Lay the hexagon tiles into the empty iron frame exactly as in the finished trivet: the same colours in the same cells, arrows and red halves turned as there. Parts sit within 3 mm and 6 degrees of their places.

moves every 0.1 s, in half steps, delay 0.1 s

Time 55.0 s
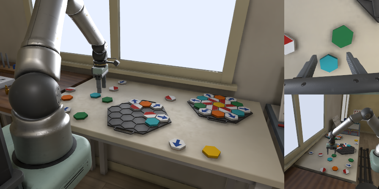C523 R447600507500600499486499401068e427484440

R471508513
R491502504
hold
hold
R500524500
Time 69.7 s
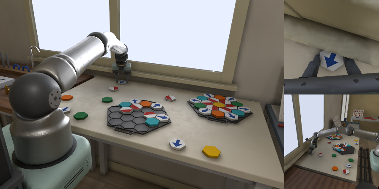C523 R471608567499595530600500502053e456532462

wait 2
R501472493500510500490
R502446484500522500500
R501444456500530500500
R502464429500534500500
R502476414500536500500
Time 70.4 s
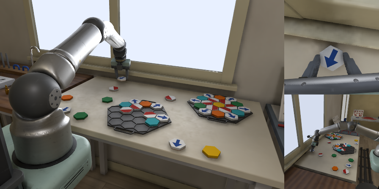C523 R471599560505595530599500484053e454518459

R502484410498538501500
R501492408498536501500
R500494409498536501500
R500498409498536501500
R502500410497536499500
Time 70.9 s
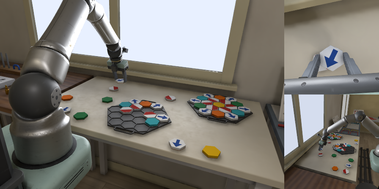C523 R472596535514595527587501451053e446492446

R502498410497536499500
R500500409500536500500
R500502409500536500500
R500502410497536499500
R500504410497536499500
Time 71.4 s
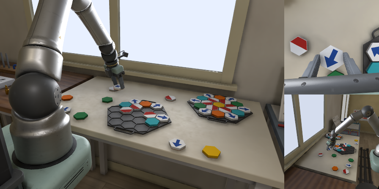C523 R472596510523595521565501424053e435480436

R501506408498536501500
R501506408500536500500
R500508410500536500500
R499510411498536501500
R499510413497536499500
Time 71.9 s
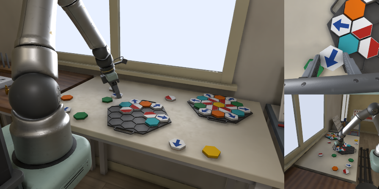C523 R472598484528595511535501406053e426473428

R500512426499530498500
R500512444500522500500
R500508470498512501500
hold
hold
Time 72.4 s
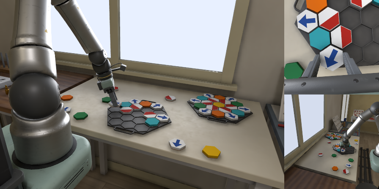C523 R472600469530595504515500401053e422471424

R500498500500500500500
R500502500
R500518500
R500532500
R500528500
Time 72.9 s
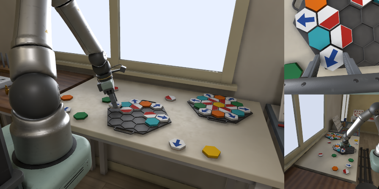C523 R472603469530595504515500401053e422472425

R500516500500500500515
hold
R498502501
hold
hold
hold
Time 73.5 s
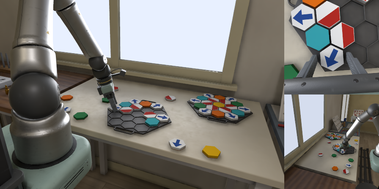C523 R472606470530595504515500401068e422475429

R494470502502490499500
R482444503500478500500
R449450503498474505500
R414468509498472510500
R396482510496472511500
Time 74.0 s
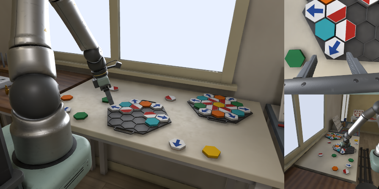C523 R464597470526596508530500405068e421469420

R393492509494472511500
R394500511494472511500
R393502509494472511500
R392504508494472511500
R392508508494472511500
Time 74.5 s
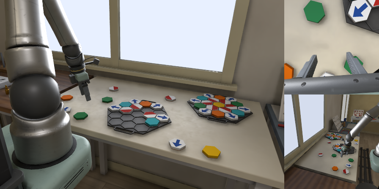C523 R434595473514599509555500416068e418466413

R394512507491472510500
R394512507491472510500
R395514509491472510500
R398516507491472510500
R413518505492476508500
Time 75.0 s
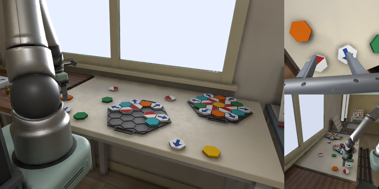C523 R404599475503600503575500434068e413469417

R434516504495482504500
R464510503497490503500
hold
hold
hold
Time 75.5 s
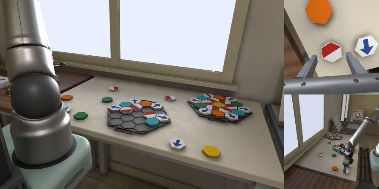C523 R393602476500600500582500443068e409473421

R500522500
R502542499
R502538499
R500520500
R500508500
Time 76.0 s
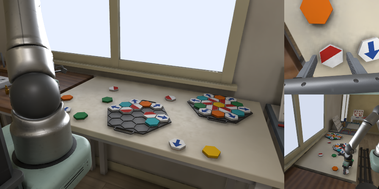C523 R393608476500600500582500443068e408476425

hold
hold
R500500500500500500477
hold
hold
hold
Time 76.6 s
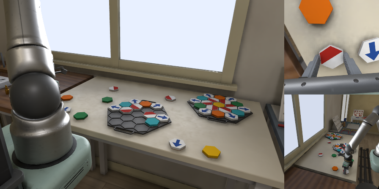C523 R393609476500600500582500443053e407476426

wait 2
R506472499500510500500
R517444495500522500500
R547444484500524500500
R579460477500520500500
R595474474500520500500
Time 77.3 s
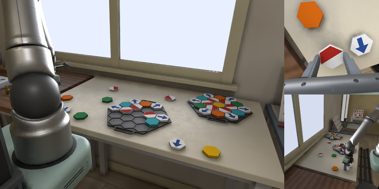C523 R398600474500600501575500434053e411471419

R600484470499520498500
R600490470497520499500
R601492471500520500500
R601496471500518500500
R600498470499518498500
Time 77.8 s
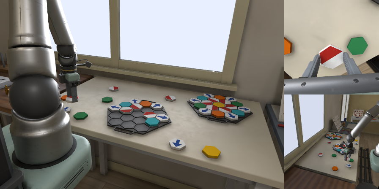C523 R425596466500600500561501420053e424464412

R601500471499520498500
R601500471500520500500
R601500471500520500500
R600502470500518500500
R600504470500518500500
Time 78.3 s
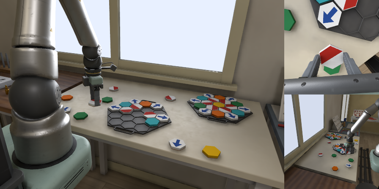C523 R453595458500600500545501411053e435462410

R601506471499520498500
R599508472499520498500
R598508470500520500500
R598510470500520500500
R597514473499518498500
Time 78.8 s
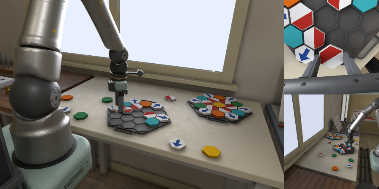C523 R481597450500600500527500404053e447464412

R584516477499516498500e538520523
R562514482500512500500
R531508491500506500500
R510502498
hold
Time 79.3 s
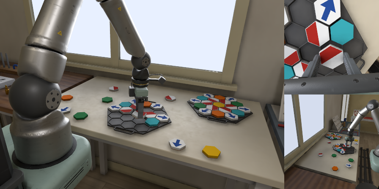C523 R500601444499600500515500401053e456468416

R500500500
R500502500
R500518500
R500532500
R500528500
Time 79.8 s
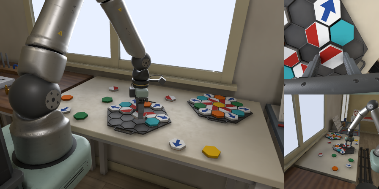C523 R500602444500600500515500401053e457469417

R500516500500500500515
R500506500
hold
hold
hold
hold
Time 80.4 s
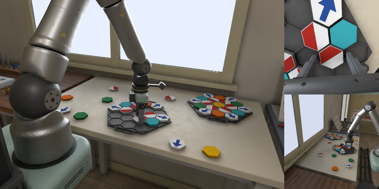C523 R500607444500600500515500401068e460471420

R503472497500490500500
R511446486500478500500
R533450462502476499500
R556470439500476500500
R566488426500476500500
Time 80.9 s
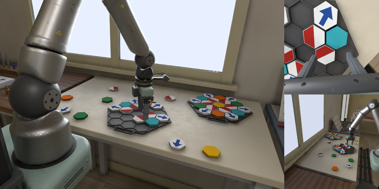C523 R505598439500600500529500404068e458467412

R566498426500476500500
R568506425500476500500
R568510425500476500500
R566514426499476498500
R562516427499476498500
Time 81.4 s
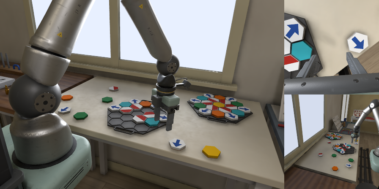C523 R524598418500600501551501414068e470467403

R554516439500480500500
R541514454500484500500
R522508475
hold
hold
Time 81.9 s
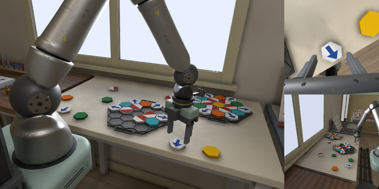C523 R535602405500600501562501422068e481470397

hold
R500524500
R500544500500498500500
R501538502
R500520500
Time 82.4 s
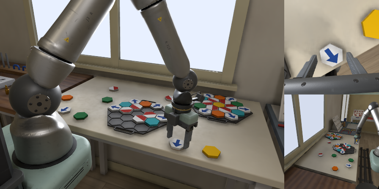C523 R535608405500600500563500422068e485473399

hold
hold
R500500500500500500477
hold
hold
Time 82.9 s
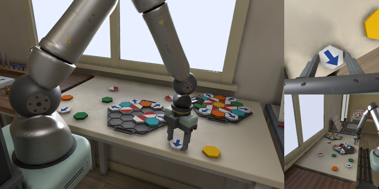C523 R535609405500600500563500422053e487474399

hold
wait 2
R495470504500490500500
R485444511500478500500
R458450529500472500500
R436470549498470501500
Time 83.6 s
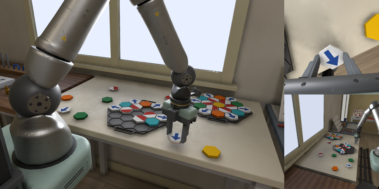C523 R532602407500600501571500430053e482470397

R425484559498470501500
R420494561500470500500
R420504561500470500500
R423508559500472500500
R436510549501476502500
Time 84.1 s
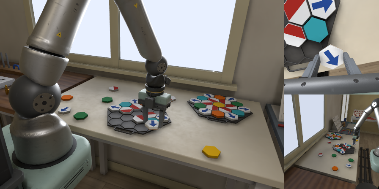C523 R511599423500600500588499453053e468465400

R451508537501482502500
R475504522500490500500
R492502508
hold
hold
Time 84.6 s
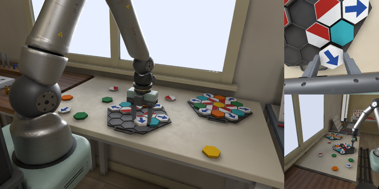C523 R502601430500600500593500463053e465465403

R499516498
R501532497
R502530499
R500516500502500499515
R500506500
